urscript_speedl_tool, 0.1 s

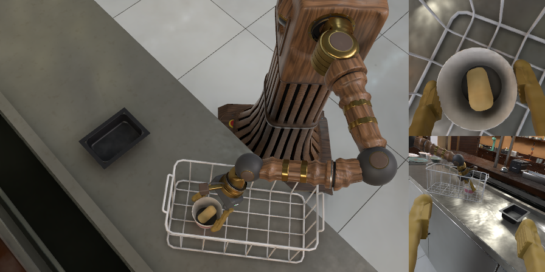R 74 1002 1084, -5 7 -100, -100 8 5, 100. L 58 1232 390, -47 84 -29, -53 0 85, 84. Camera 1291, 4 89 45, 100 -4 0

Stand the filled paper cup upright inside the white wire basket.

speedl(in_tool([0.000, 0.000, 0.000, 0.00, 0.00, 0.00]), a=5) # right
rq_move(0) # right
speedl(in_tool([-0.002, 0.005, 0.000, 0.00, 0.00, 0.00]), a=5) # left
rq_move(0) # left
